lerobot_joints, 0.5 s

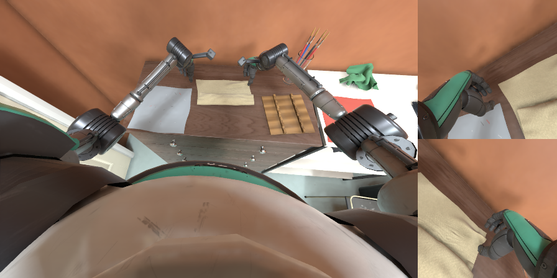R joints 52 20 -58 61 38 -50 21, 630 -97 201, 0 0 -100, 96 28 0, 44, tips 15 17 124, 21 76 125, 4 76 125, -12 77 121, -28 79 109. L joints 34 23 -36 85 10 -73 46, 577 173 223, -1 0 -100, -98 -22 1, 18, tips 15 -30 124, 21 -62 125, 4 -64 125, -13 -63 121, -28 -65 109. Torso joints 355. Base. Head 9 66. Camera 72 9 720, 38 6 -92, 15 -99 0
{"right_j1.pos": 52.2, "right_j2.pos": 19.8, "right_j3.pos": -57.7, "right_j4.pos": 61.4, "right_j5.pos": 37.6, "right_j6.pos": -50.1, "right_j7.pos": 21.1, "right_grip.pos": 46, "right_thumb_x.pos": 14.9, "right_thumb_y.pos": 16.8, "right_thumb_z.pos": 124.4, "right_index_x.pos": 21.1, "right_index_y.pos": 76.2, "right_index_z.pos": 125.2, "right_middle_x.pos": 4.4, "right_middle_y.pos": 76.1, "right_middle_z.pos": 125.2, "right_ring_x.pos": -12.4, "right_ring_y.pos": 76.6, "right_ring_z.pos": 121.3, "right_little_x.pos": -27.8, "right_little_y.pos": 78.6, "right_little_z.pos": 109.1, "left_j1.pos": 33.5, "left_j2.pos": 23.0, "left_j3.pos": -36.2, "left_j4.pos": 85.4, "left_j5.pos": 10.3, "left_j6.pos": -73.4, "left_j7.pos": 45.6, "left_grip.pos": 19, "left_thumb_x.pos": 15.2, "left_thumb_y.pos": -30.0, "left_thumb_z.pos": 124.4, "left_index_x.pos": 21.1, "left_index_y.pos": -62.5, "left_index_z.pos": 125.4, "left_middle_x.pos": 3.7, "left_middle_y.pos": -63.7, "left_middle_z.pos": 125.4, "left_ring_x.pos": -12.5, "left_ring_y.pos": -62.9, "left_ring_z.pos": 121.2, "left_little_x.pos": -28.0, "left_little_y.pos": -65.2, "left_little_z.pos": 109.2, "t1.pos": 355.3, "forward.pos": 0.0, "left.pos": 0.0, "turn_left.pos": 0.0, "pan.pos": 8.6, "tilt.pos": 65.8}

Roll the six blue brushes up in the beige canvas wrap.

{"right_j1.pos": 52.5, "right_j2.pos": 23.9, "right_j3.pos": -56.7, "right_j4.pos": 62.9, "right_j5.pos": 50.8, "right_j6.pos": -48.7, "right_j7.pos": 2.4, "right_grip.pos": 46, "right_thumb_x.pos": 15.1, "right_thumb_y.pos": 17.1, "right_thumb_z.pos": 123.6, "right_index_x.pos": 21.1, "right_index_y.pos": 76.3, "right_index_z.pos": 125.1, "right_middle_x.pos": 4.4, "right_middle_y.pos": 75.9, "right_middle_z.pos": 125.2, "right_ring_x.pos": -12.4, "right_ring_y.pos": 76.8, "right_ring_z.pos": 121.3, "right_little_x.pos": -27.7, "right_little_y.pos": 78.8, "right_little_z.pos": 109.1, "left_j1.pos": 35.2, "left_j2.pos": 20.8, "left_j3.pos": -38.7, "left_j4.pos": 83.2, "left_j5.pos": 10.3, "left_j6.pos": -73.0, "left_j7.pos": 46.6, "left_grip.pos": 17, "left_thumb_x.pos": 15.2, "left_thumb_y.pos": -31.0, "left_thumb_z.pos": 124.4, "left_index_x.pos": 21.1, "left_index_y.pos": -62.9, "left_index_z.pos": 125.2, "left_middle_x.pos": 3.7, "left_middle_y.pos": -62.7, "left_middle_z.pos": 125.2, "left_ring_x.pos": -12.6, "left_ring_y.pos": -62.7, "left_ring_z.pos": 121.1, "left_little_x.pos": -28.0, "left_little_y.pos": -65.1, "left_little_z.pos": 109.2, "t1.pos": 355.1, "forward.pos": 0.0, "left.pos": 0.2, "turn_left.pos": 0.0, "pan.pos": 8.5, "tilt.pos": 65.7}
